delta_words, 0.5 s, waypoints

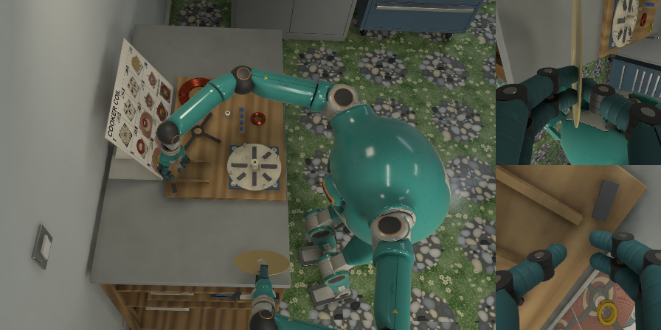R -189 1498 857, 0 100 -1, -84 0 -55, 20, tips 0 -19 145, 12 18 146, -12 18 146. L 102 1376 456, 4 64 77, 3 -77 64, 0, tips 0 7 145, 12 -7 146, -12 -6 146. Base. Camera 1552, 4 86 51, 100 -4 0

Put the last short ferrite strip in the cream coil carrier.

R left 3 near 45 cw 18 open 1i500501500m500500500 L right 0 tipaway 0t500486492i500508497m500507498 B500500500
